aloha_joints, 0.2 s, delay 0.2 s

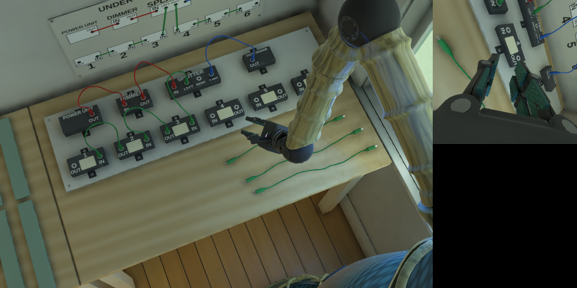R joints 115 5 12 124 4 53 125, 679 -132 101, 70 11 -71, 55 -72 43, 31. Torso joints 777. Camera 224 287 1571, 30 -19 -94, -53 -85 0
[2.010, 0.094, 0.203, 2.173, 0.068, 0.930, 2.183, 0.28, 0.777]

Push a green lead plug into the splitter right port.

[2.137, 0.138, 0.005, 2.167, -0.072, 0.421, 2.035, 0.33, 0.776]
